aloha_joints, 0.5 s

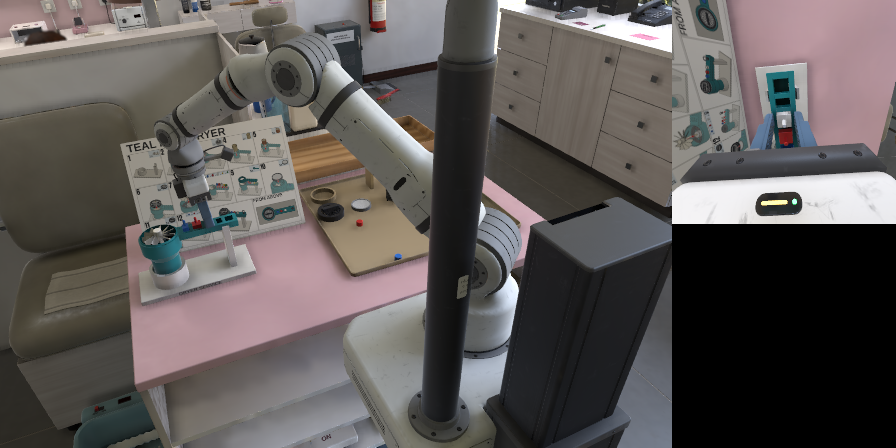R joints -37 44 77 -3 62 130, 571 367 150, -2 -8 -100, -100 2 2, 29. Torso joints 562. Base. Camera -456 427 771, 78 -28 -56, -38 -92 -6
[-0.642, 0.773, 1.341, -0.061, 1.089, 2.264, 0.26, 0.562, 0.000, 0.000, 0.000]

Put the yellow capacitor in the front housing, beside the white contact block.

[-0.619, 0.712, 1.339, -0.075, 1.153, 2.226, 0.26, 0.562, 0.000, 0.000, 0.000]
